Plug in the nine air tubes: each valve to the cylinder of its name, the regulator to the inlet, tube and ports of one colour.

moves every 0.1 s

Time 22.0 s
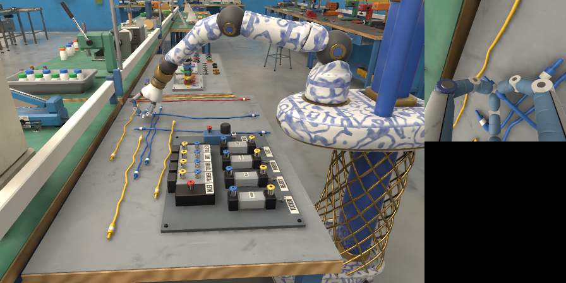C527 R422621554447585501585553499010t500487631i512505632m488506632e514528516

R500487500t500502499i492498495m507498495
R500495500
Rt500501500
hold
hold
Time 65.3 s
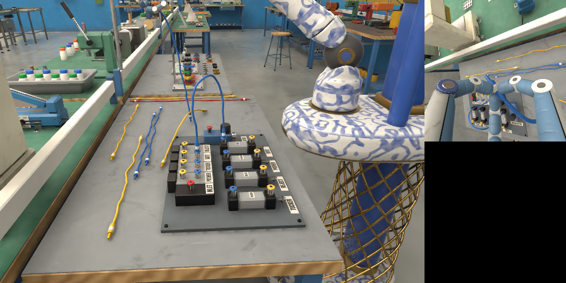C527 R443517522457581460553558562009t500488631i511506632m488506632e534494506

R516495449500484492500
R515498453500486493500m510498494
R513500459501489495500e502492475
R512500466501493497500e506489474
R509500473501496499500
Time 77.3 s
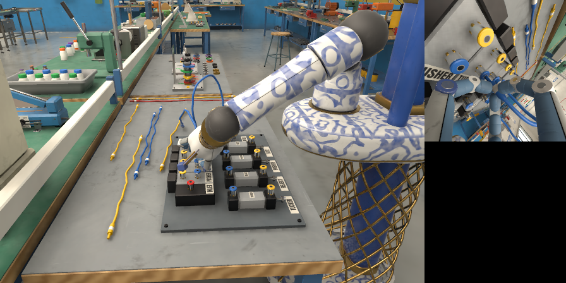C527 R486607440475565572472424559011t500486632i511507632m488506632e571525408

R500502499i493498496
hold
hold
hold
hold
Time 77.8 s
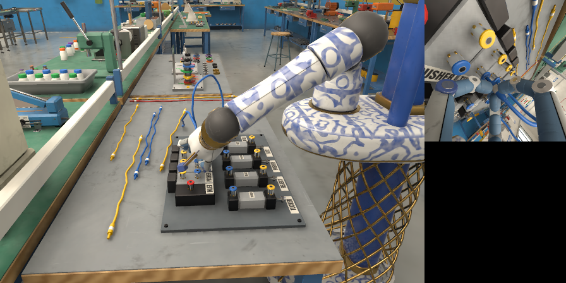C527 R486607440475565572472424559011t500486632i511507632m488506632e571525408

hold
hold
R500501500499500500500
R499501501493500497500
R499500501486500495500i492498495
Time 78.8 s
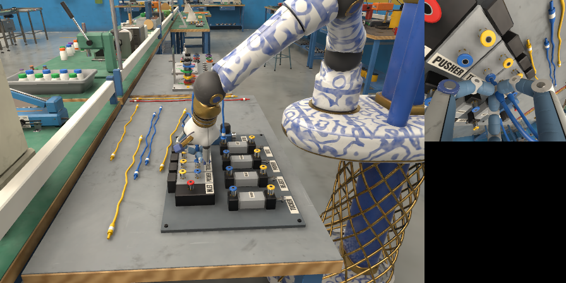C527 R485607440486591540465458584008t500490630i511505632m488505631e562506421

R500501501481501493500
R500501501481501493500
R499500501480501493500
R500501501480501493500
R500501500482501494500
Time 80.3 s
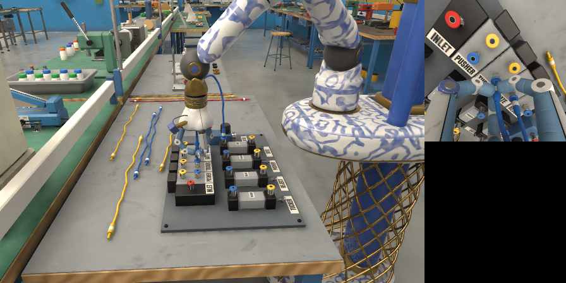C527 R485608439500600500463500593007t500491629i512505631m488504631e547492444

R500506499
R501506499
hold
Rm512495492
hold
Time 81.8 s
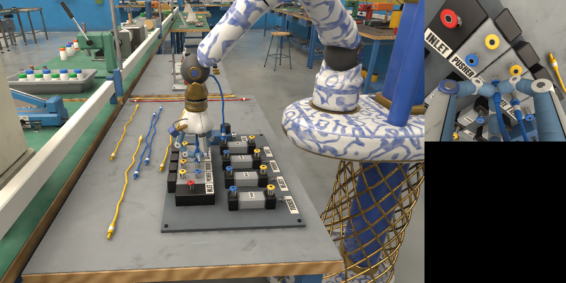C527 R485610439499600500463500593007t500491628i511505631m488505631e546494444

R501513499
hold
hold
R501506500
R501504499t500509494i482490486m518491486
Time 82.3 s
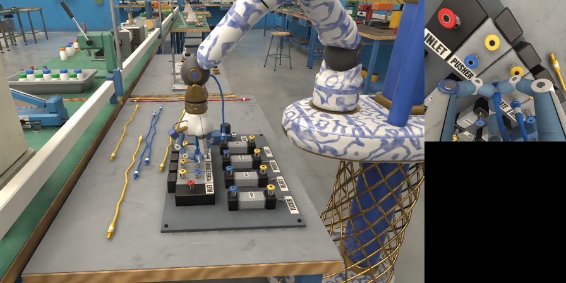C527 R485611439499600500463500593007t500491628i511505631m488505631e546494444

Rt500503498i493496496m507497496
Rt500499500i499500500m501500500
R501504500t500498500i501501500m499501500
Rt500497500i501501500m498501500
Rt500497500i502501500m498501500
R500500500i502501500m498501500
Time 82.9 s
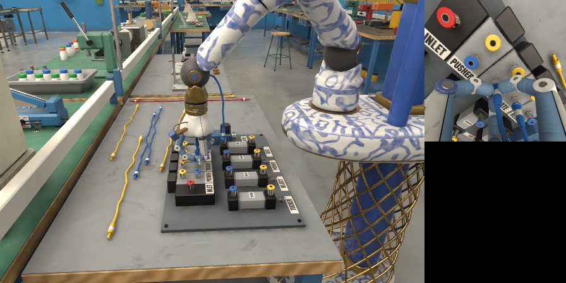C527 R485612439500600500463500593012t500488628i514506631m486506631e545495444

Ri502501500
R500499500t500498500i502502500m498501500
R500495500t500493503i505504501m495504501e504499497
R500492500t500492503
R500493500t500493503m496504501
Rt500496502
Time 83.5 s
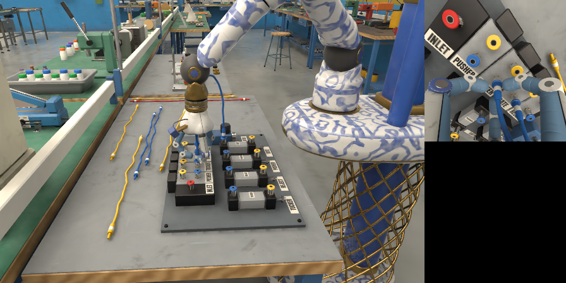C527 R486610439500600500463500593026t500479631i519510632m481510632e547494443

Ri501501500
hold
R501499499
R503496492
R507491484
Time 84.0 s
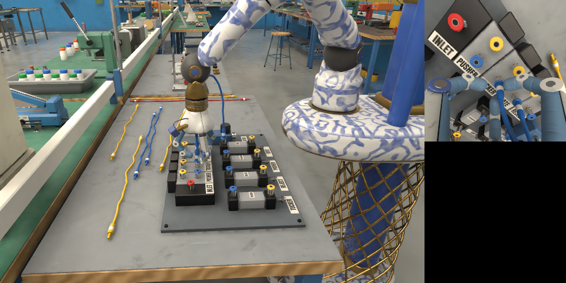C527 R486609437500600500463500593029t500477632i520511632m480511632e548493443

R510483478
R511474479501499500500
R508460491502494500500
R504449506503487500500
R499443520504481499500
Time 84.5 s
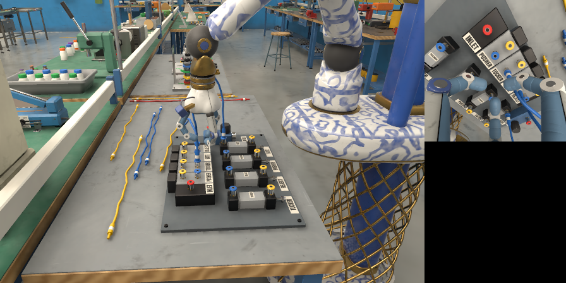C527 R490590433499600503452497588029t500477632i520511632m480511632e557485444

R497442527505476498500
R496442532507472498500
R495443534508470497500
R495450538508468496500
R494458543508467495500
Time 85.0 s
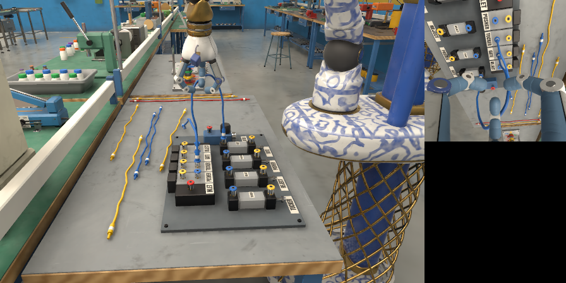C527 R488562451499599514414492551029t500477632i520511632m480511632e564475457

R493468549508467494500
R492477552508467494500
R492488554508467493500
R493495554508467492500
R493499554508468491500
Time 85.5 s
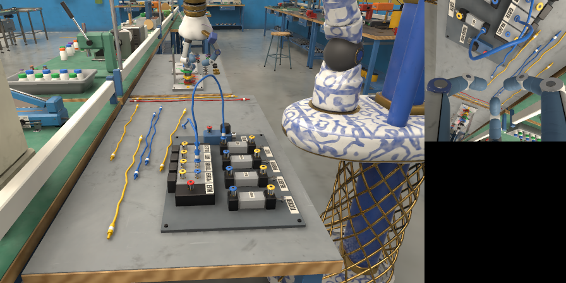C527 R485553478499597526400500494029t500477632i520511632m480511632e564472467

R493500554508468491500
R493501553508468490500e493501508
R494503553508468489500
R493510552508468489500
R494519550508469488500
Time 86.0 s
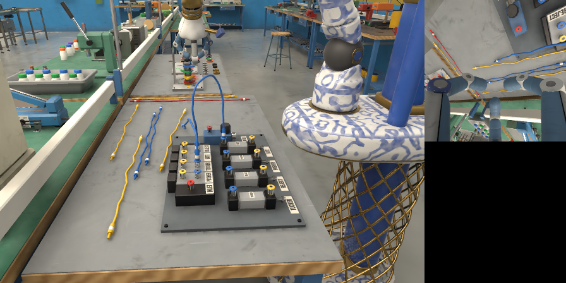C527 R482556506498593538421522442029t500477632i520511632m480511632e560472473

R495534540508469487500
R496548527507469487500
R498558515507470486500
R500563506507471486500
R500565500506473487500
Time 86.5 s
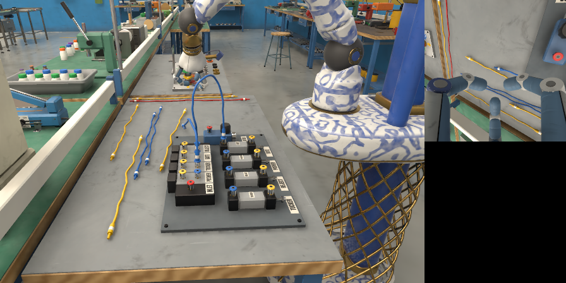C527 R481582517499588548470546416029t500477632i520511632m480511632e548479473

R501563500505476488500
R501557502504481490500
R501549505503485492500
R500541506502489494500e479525492
R500534508501493496500
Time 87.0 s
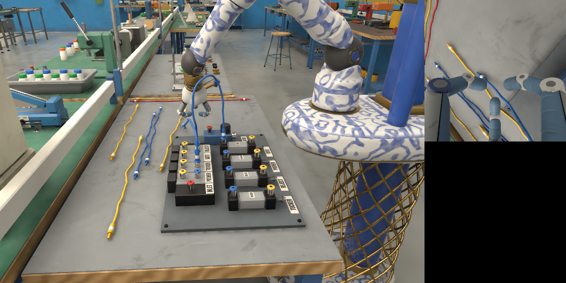C527 R481609520498585553502553415029t500477632i520511632m480511632e534493469

R500525508
R500518507
R500510504
hold
hold
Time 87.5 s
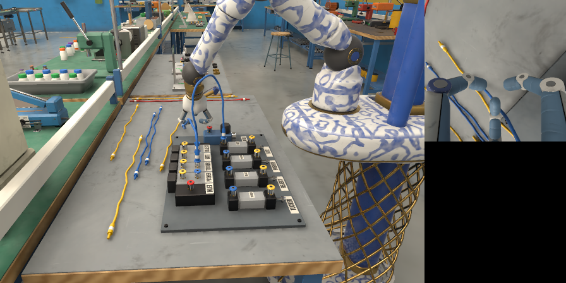C527 R481615522498585553504553415029t500477632i520511632m480511632e529499469

hold
R500490500
R499481501499501500500
R494473507494508501500
R488471513488516501500
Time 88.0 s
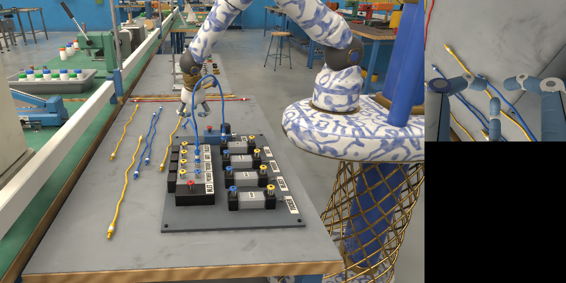C527 R479607524501587548497548413029t500477632i520511632m480511632e532495473

R483473519481522503500
R481479522478523506500
R480490524477522510500
R480501523478520512500
R486515517483514511500
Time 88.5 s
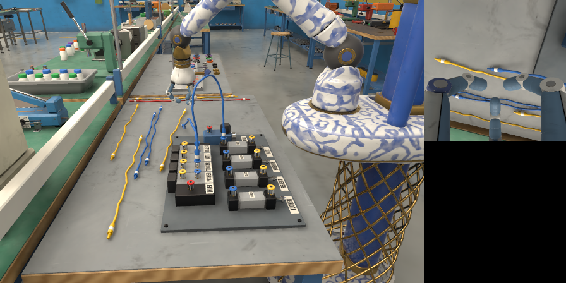C527 R470602534498599513458511410029t500477632i520511632m480511632e533493499

R494524509489508508500
R499525502495504504500
R500519501
R500510499
hold
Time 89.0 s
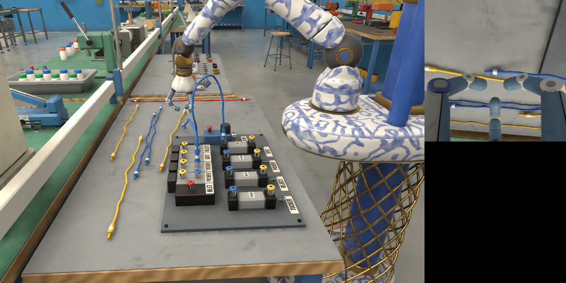C527 R469611535494600507454503411029t500477632i520511632m480511632e531498506

hold
hold
R500500495503497499500
R500500490506493496500
R499500489512486493500
R499501493518480491500
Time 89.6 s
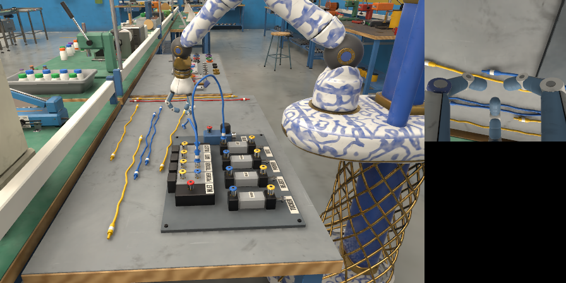C527 R469611532498599515463513408029t500477632i520511632m480511632e529498500

R499502494521477492500
R500502493521476493500
R501502494521475495500
R501502494519475497500e500504453
R501505492513482499500e500505463
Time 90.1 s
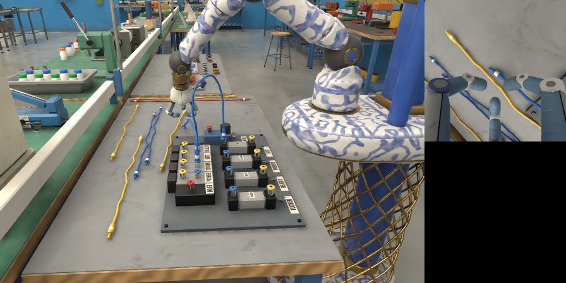C527 R469612530495588548507548412029t500477632i520511632m480511632e526500479

R501507491507491500500e499506477
Re499505490
R500502498
hold
hold
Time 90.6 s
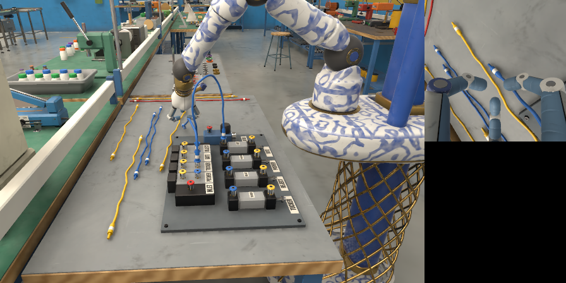C527 R469614528491585552514553416029t500477632i520511632m480511632e526502473

R498509511
R497518521
R496523522
R498522515500499500500
R499518507
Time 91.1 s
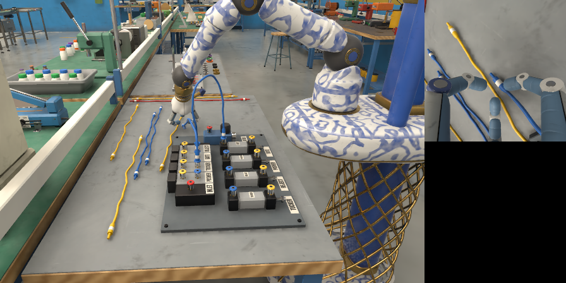C527 R467622535491585552514553416029t500477632i520511632m480511632e522509477

R500515502
R500511500
R500507499
R500503500m500501501
hold
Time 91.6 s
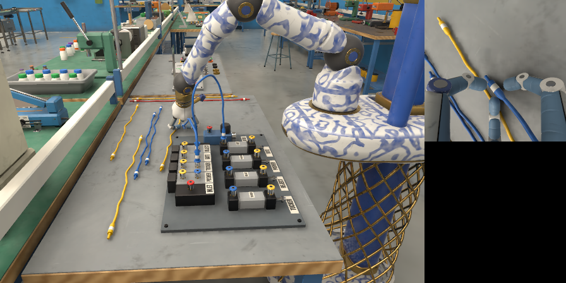C527 R467627536490585552514553416028t500477632i520511632m481509631e520512477

R500502501
Rt500503500i498499500m501501502
Rt500505500i496498500m503500501
hold
Rt500504500i496498500m504499501
Rt500504500i496498500
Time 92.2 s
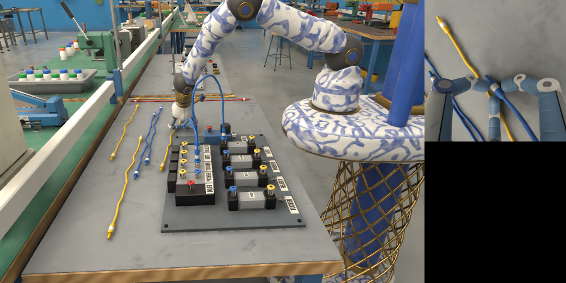C527 R467627536490585552514553416020t500482632i516509632m483508631e520512477

Ri496498500m504500501
Rt500504500i496498500m504500501
Rt500504500i496498500m504499501
Rt500504500i496498500m504499501
Rt500501499i498499499m502501499
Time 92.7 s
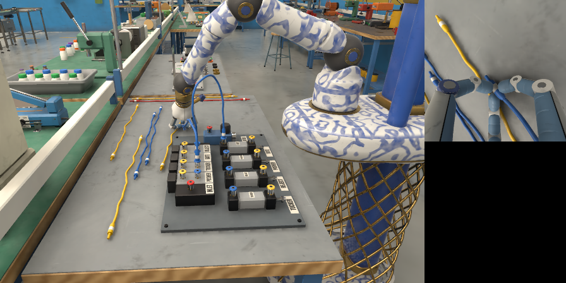C527 R467627536490585552514553416010t500488633i512507633m487505633e520513477

Rt500503498i494497496m506499497
Rt500505497i491495494m509497495
Rt500506497i491495494m509497495
R501497501
R501493501t500504498
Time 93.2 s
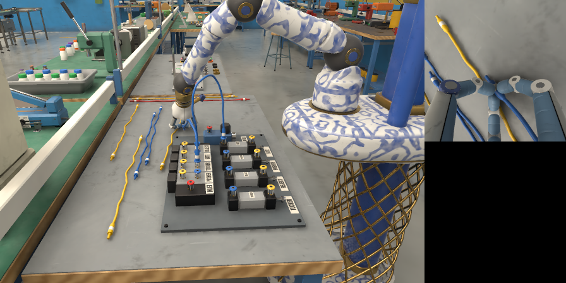C527 R467627536491585552514553416007t500491630i511506633m487505633e520512477

R500489500
R500486499
R500484500
R500482500
R500488500
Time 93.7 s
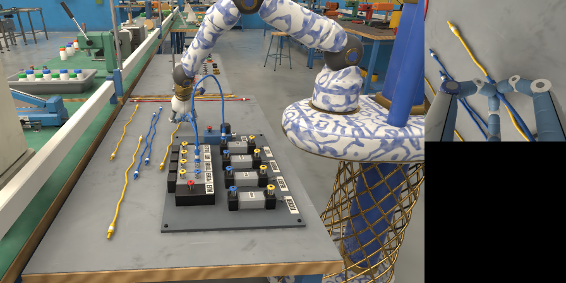C527 R467620536491585552514553416006t500492629i511505633m487505633e523507478

R500495500
hold
hold
R500490500
R500480499
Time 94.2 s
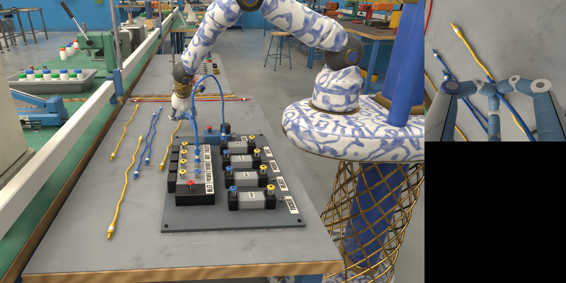C527 R467617536491585552514553417006t500492629i511505633m487505633e524505478

R498472492
R496469484
R492469471
R489470459
R486472449
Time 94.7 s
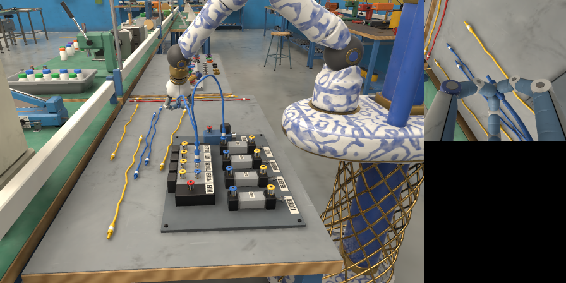C527 R464602525491585552514553416006t500492629i511505633m487505633e530496475

R486474444e508496476
R485476443e505500476
R485477442500502500500e504503477
R487478443500508504500
R489479443499516510500
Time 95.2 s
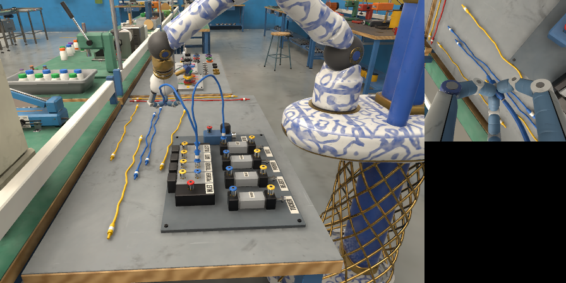C527 R456589495492585553509553416006t500492629i511505633m487505633e533496462

R495481446499522514500
R502486451499526516500
R509490456498528518500
R514493461498528518500
R519496465498528518500
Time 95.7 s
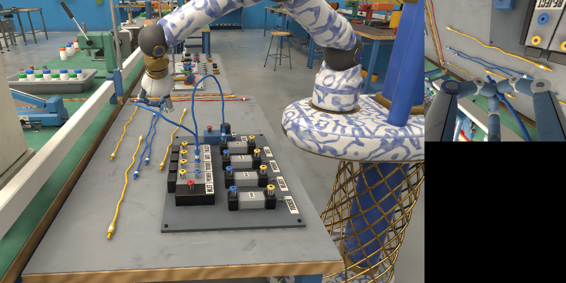C527 R458582470491583555456546423006t500492629i511505633m487505633e537499449

R522499469498528518500
R525501473498528518500
R526501475498528518500
R527502477498528518500
R527503479498527518500
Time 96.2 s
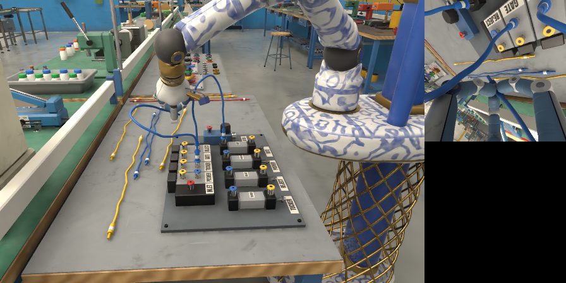C527 R470582455492582556413522455006t500492629i511505633m487505633e548497438

R527504480498527518500
R528504480498528518500e524501480
R528504480497528518500
R527503479497528519500
R527503479498528518500
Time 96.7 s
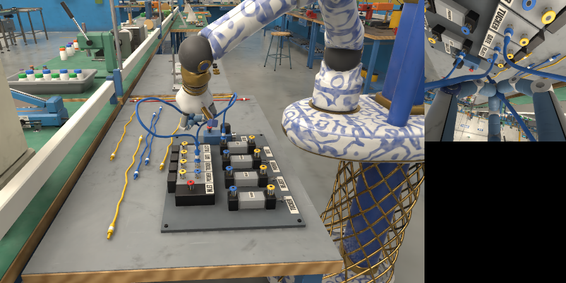C527 R484584444492582556401489503006t500492629i511505633m487505633e560497428

R528504479498528518500
R528504478498528518500m509497494
R529504479498528518500
R529504478498528518500
R531504476498528518500
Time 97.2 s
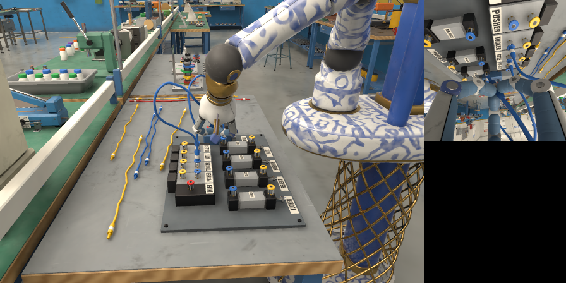C527 R499587433494582557423460550006t500492629i511505633m487505633e572499420

R532505475499527518500
R533505473499528518500
R531507469499528518500
R527509464499527517500
R510511464500524515500
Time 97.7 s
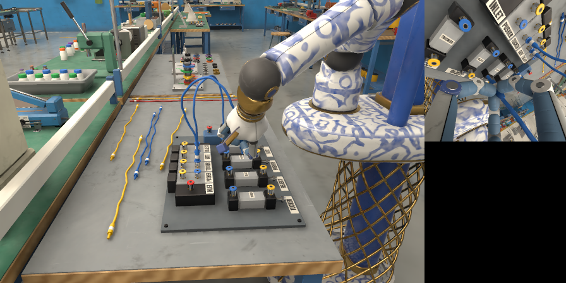C527 R515590417497581558472443577006t500493629i511505633m487505633e585507412

R490513468500520513500
R479515476500514509500
R478516484499508505500
R485516492499503502500
R492515497499501501500e493515497
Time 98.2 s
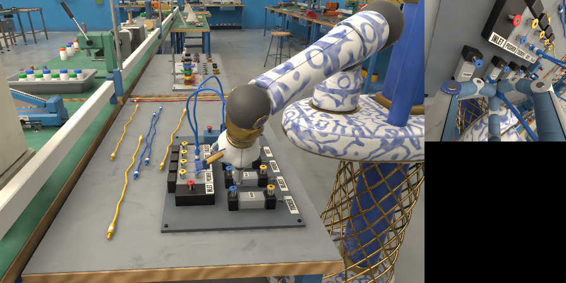C527 R508597405498580559498441580006t500493629i511505633m487505633e576521408

R497510499
hold
hold
hold
R501505498501500499500
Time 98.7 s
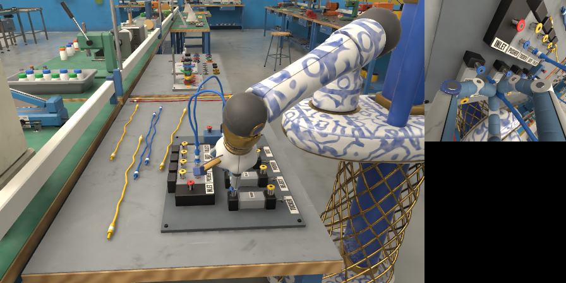C527 R508600405498581559498441581006t500493629i511505633m487505633e576524407

R501511496502500498500
R500512497502500499500
R500509500
R502505503
R503504504
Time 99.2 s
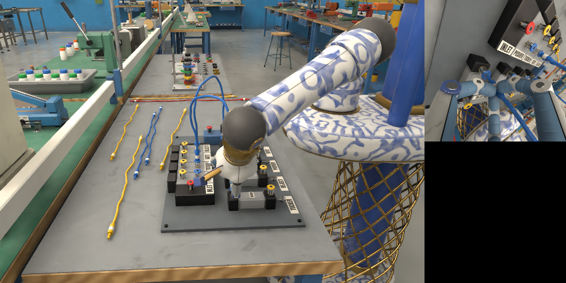C527 R508605404499579561497439579006t500493629i511505633m487505633e574528406

R502504502
R501504500
hold
hold
hold
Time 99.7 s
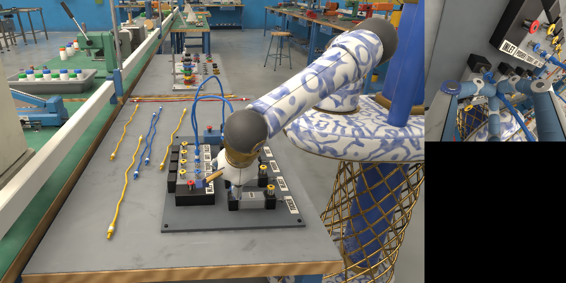C527 R509606405499579561497439579006t500493629i511505633m487505633e575528406

hold
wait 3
R499500500499500500500
R499500501493500499500
R500500502486500499500
R500500502482500500500t500501500i491496494m510497494
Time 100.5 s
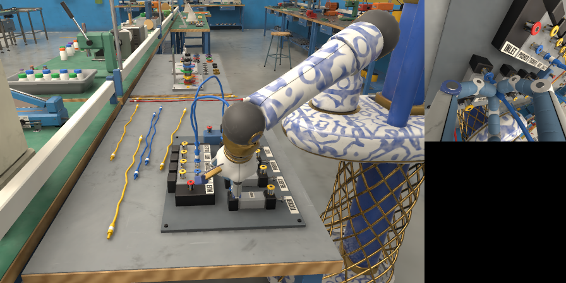C527 R509606405500585553497447585006t500493629i511505633m487505633e576523407

R500500501482500500500
R500500501482500500500
R500500502482500499500
R500500502482500499500
R499501501482500499500
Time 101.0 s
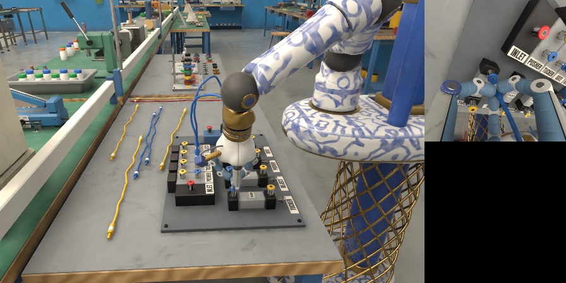C527 R508607405500597523497477597006t500493630i511505633m487505632e576507414

R500501501482500500500
R500501501482500500500
R500501501489500500500
hold
R500501499499500499500t500502499m510498495
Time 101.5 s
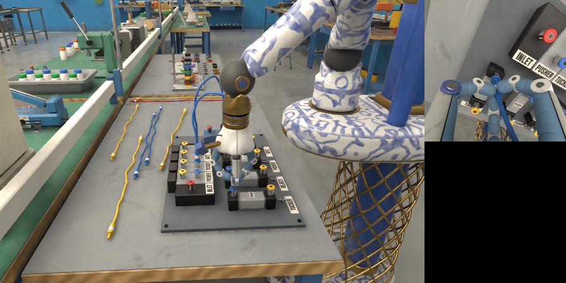C527 R508607405499600500497500600006t500492630i511505633m487505632e573497422

hold
hold
hold
R499501497t500503498i489495492m511497493
R498501495t500505496i486493489m515495490
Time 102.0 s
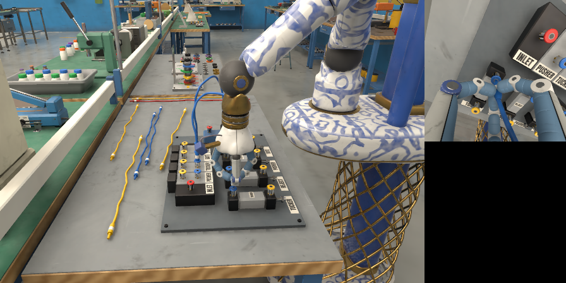C527 R508607404500600500497500600006t500493630i511505633m487505633e572497422

Rt500506496i485493489
R499501497m515494490
R500502498
R500504498m515493489
R500506498
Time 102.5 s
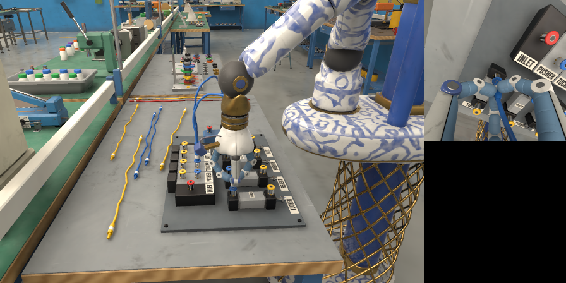C527 R508607404500600500497500600006t500493630i511505633m488506633e572498422

R499506498
R499504498
hold
hold
R500503498t500510492i479489482m521489482
R500503497t500513489i475487476m525487476
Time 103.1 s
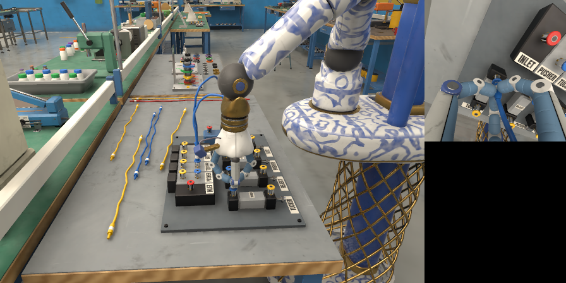C527 R508608404500600500497500600006t500493630i511506633m487506633e572498422

R500504497t500514489m526487476
R500506497
R500507498i475486475
R500509498i475486476
R500510498500500500500e500507494
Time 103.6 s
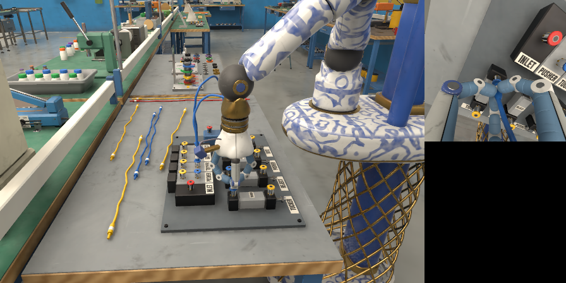C527 R508609404500600500497500600006t500494630i511506633m487506633e571498421

R500512497
R500511497
R500512498
R499513498
R499512498
